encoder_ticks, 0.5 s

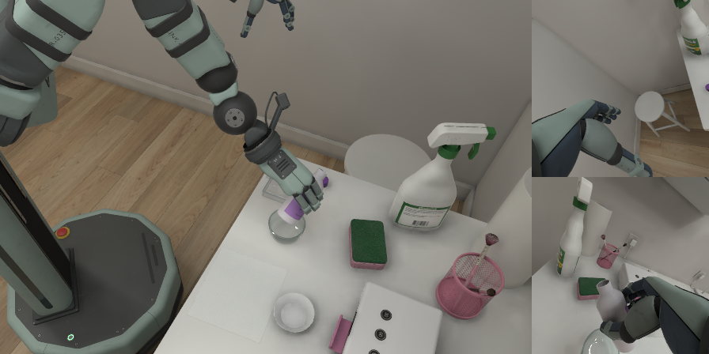R joints 138 6 -2 117 34 14 71, 519 -363 881, 36 4 -93, 30 -95 8, 35, tips 13 15 104, 17 62 105, 3 63 105, -11 61 102. L joints 132 -4 62 78 63 -10 -6, 560 -39 1017, 0 0 -100, -100 0 0, 81, tips 13 10 103, 18 -89 104, 3 -89 105, -11 -90 102. Torso joints 661. Camera 274 -786 1497, 23 60 -77, 94 -34 2
3615,2114,2029,3378,2430,2212,2851,35,13,15,104,17,62,105,3,63,105,-11,61,102,3545,1999,2758,2937,2770,1935,1976,81,13,10,103,18,-89,104,3,-89,105,-11,-90,102,661

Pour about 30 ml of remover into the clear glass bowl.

3600,2182,1959,3484,2350,2298,2667,21,15,38,98,17,49,102,3,56,103,-10,58,101,3544,1999,2757,2937,2769,1936,1976,81,13,10,103,18,-89,104,3,-89,105,-11,-90,102,661
